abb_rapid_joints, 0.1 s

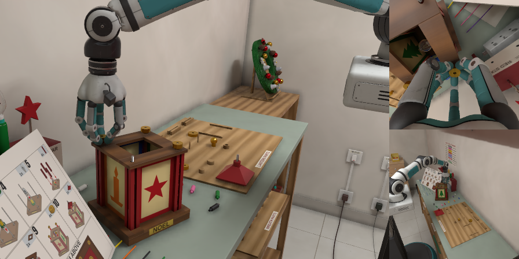R joints -36 68 46 0 64 45, 657 428 205, 2 0 -100, 99 -16 2, 19, tips 0 -16 145, 17 -6 146, 11 15 146, -10 14 145, -15 -5 145. Torso joints 830. Base. Camera 155 1086 526, 36 -87 -34, -91 -40 6
MoveAbsJ [-35.6,68.2,46.5,-0.5,63.9,45.0], vmax, fine, tool0;
g_MoveTo 18.8;
Set_thumb [0.0,-16.3,145.5];
Set_index [17.2,-5.8,145.5];
Set_middle [11.2,14.5,145.6];
Set_ring [-9.7,14.5,145.1];
Set_little [-15.3,-5.1,145.2];
Set_torso [830.0];
Set_base [0.0,0.0,0.0];

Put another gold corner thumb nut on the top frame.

MoveAbsJ [-35.7,68.9,45.4,-1.0,64.9,71.3], vmax, fine, tool0;
g_MoveTo 4.2;
Set_thumb [0.0,-2.5,137.6];
Set_index [0.1,4.0,134.5];
Set_middle [-1.8,-4.2,130.9];
Set_ring [0.9,-3.1,132.5];
Set_little [2.0,2.2,133.6];
Set_base [0.0,-0.2,0.0];
